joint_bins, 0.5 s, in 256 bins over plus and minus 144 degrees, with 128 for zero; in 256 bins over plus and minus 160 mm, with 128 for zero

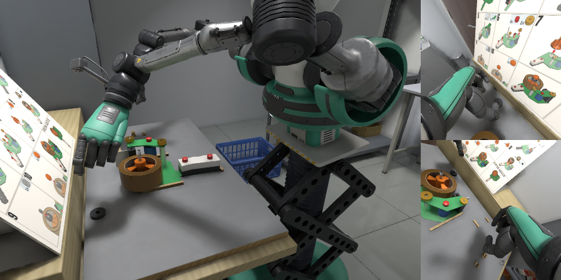R joints 134 70 -117 116 87 -55 25, 519 -228 157, 1 1 -100, 92 39 1, 14, tips 17 26 106, 17 67 107, 6 44 74, -10 40 66, -21 39 60. L joints 129 13 -125 81 81 -79 140, 647 92 148, 35 -13 -93, -37 -93 -1, 37, tips 15 -11 113, 15 -83 114, 7 -44 74, -10 -40 66, -21 -39 60. Torso joints 212. Base. Camera 587 643 440, -33 -84 -43, -93 36 -1

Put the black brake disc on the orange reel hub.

128 129 127 128 128 128 126 38 128 128 128 128 128 128 128 128 128 128 128 128 128 128 128 115 128 130 126 117 129 134 99 128 128 128 128 128 128 128 128 128 128 128 128 128 128 128 130 128 128 128
